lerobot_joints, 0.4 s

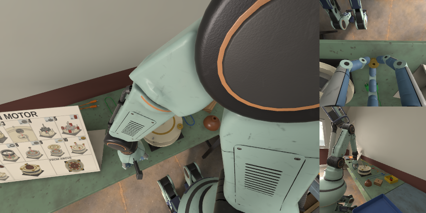R joints -40 8 136 -16 28 -6, 224 208 34, 0 0 -100, 50 86 0, 19, tips 0 -15 146, 16 9 146, -16 9 146. Torso joints 163. Base. Head -25 55. Camera 46 180 623, 52 -24 -82, -42 -91 0
{"j1.pos": -40.2, "j2.pos": 8.2, "j3.pos": 136.3, "j4.pos": -15.7, "j5.pos": 27.9, "j6.pos": -6.2, "grip.pos": 13, "thumb_x.pos": 0.0, "thumb_y.pos": -15.4, "thumb_z.pos": 146.3, "index_x.pos": 16.3, "index_y.pos": 9.1, "index_z.pos": 146.1, "middle_x.pos": -15.8, "middle_y.pos": 8.8, "middle_z.pos": 145.8, "t1.pos": 163.5, "forward.pos": 0.0, "left.pos": 0.0, "turn_left.pos": 0.0, "pan.pos": -25.0, "tilt.pos": 54.9}

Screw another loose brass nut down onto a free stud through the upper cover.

{"j1.pos": -39.5, "j2.pos": -0.6, "j3.pos": 134.6, "j4.pos": -11.7, "j5.pos": 37.8, "j6.pos": -43.1, "grip.pos": 3, "thumb_x.pos": 0.0, "thumb_y.pos": -2.8, "thumb_z.pos": 140.2, "index_x.pos": 0.8, "index_y.pos": -0.1, "index_z.pos": 137.2, "middle_x.pos": -0.3, "middle_y.pos": 0.0, "middle_z.pos": 137.1, "t1.pos": 163.5, "forward.pos": 0.0, "left.pos": 0.1, "turn_left.pos": 0.0, "pan.pos": -25.2, "tilt.pos": 54.9}
